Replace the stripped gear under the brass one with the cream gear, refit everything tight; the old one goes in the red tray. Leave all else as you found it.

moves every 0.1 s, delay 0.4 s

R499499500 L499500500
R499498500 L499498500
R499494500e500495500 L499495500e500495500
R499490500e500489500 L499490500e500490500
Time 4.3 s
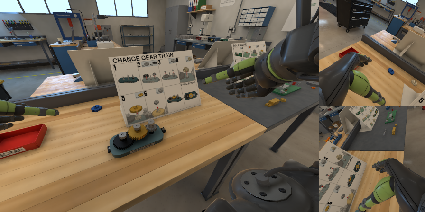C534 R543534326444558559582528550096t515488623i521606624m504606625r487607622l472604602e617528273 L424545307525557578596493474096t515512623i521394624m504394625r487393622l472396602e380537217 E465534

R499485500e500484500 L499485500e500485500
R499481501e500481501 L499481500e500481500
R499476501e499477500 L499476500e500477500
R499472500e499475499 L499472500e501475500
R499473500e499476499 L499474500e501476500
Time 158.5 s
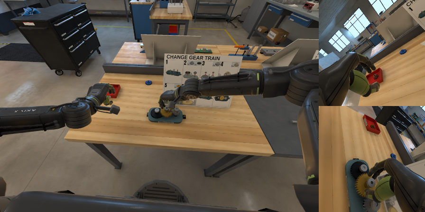C550 R511626347501600499423501563033t515523624i524571626m506571625r490540566l478539560e591544302 L444602345499587550502550413034t515478624i523428626m506428626r490459566l479461559e376552270 E504550

R501499499501467500500e490544501
R501500499501459500500
R501500499500451500500
R500499499500447500500
R499499499501452500500t500508500i500494500m500491500
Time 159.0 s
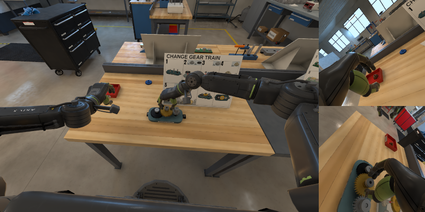C550 R511625348500600500402500518033t515523624i524571626m506571625r490540566l478539560e593558301 L444601345499587550502550413034t515478624i523428626m506428626r490459566l479461559e376551270 E504550

R500499499501468500500t500511500m500489500
R501498499501484499500t500505500i500494500m500494500
R502498498501494499500t500499500i500494500m500496500
Rt500505498i500498499m500497498
R502499499500500499500t501512497i499497499m500495498r500501498l501501498
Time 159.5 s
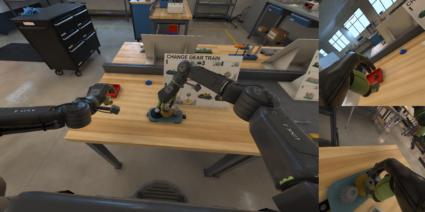C550 R511626348499600499421498438026t515526625i524568626m506566626r490540566l478539560e574568306 L444602345499587550502550413034t515478624i523428626m506428626r490459566l479461559e377551270 E504550

Rt502517495i499496498m500493497r500500497
R501498499i499495498r500500497l501501497
R501498499500506500500t502514496i499494498r500500497
R501499499501526500500t501510498i499496499m500494498r500500497l500500498
R501498498501544500500r500500497l500500498e551500487
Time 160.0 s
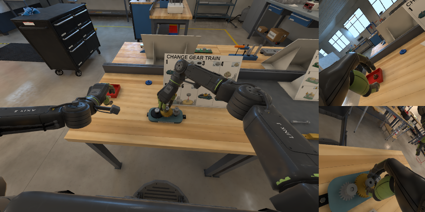C550 R511626348500600499427499432019t515529624i524564625m506562625r490540564l479539558e569568307 L444602345499587550502550413034t515478624i523428626m506428626r490459566l479461559e377551270 E504550

R502498498500551500500r500500497l500500498
R501498498499549501500t501512497i499495499m499493497l500501498
R501498498500543501500t502514496i499494498m499492496r500501498l500501498e530485489
R501499498500537501500m500491496r500501498l500501498
R500499498500535501500l500501498
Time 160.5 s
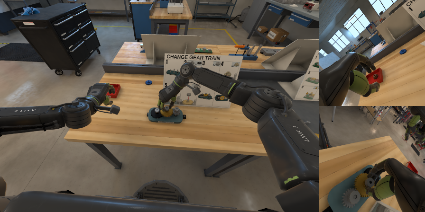C550 R511626348501600500405501470019t515529624i523564625m507563626r490540560l479540555e581568305 L444602345499587550502550413034t515478624i523428626m506428626r490459566l479461559e377551270 E504550

R500499498500534500500r500501499
R500499497500533500500e503495499
R500499497500533500500
R500499497500536500500t503514496r499501499
R500499498500540500500
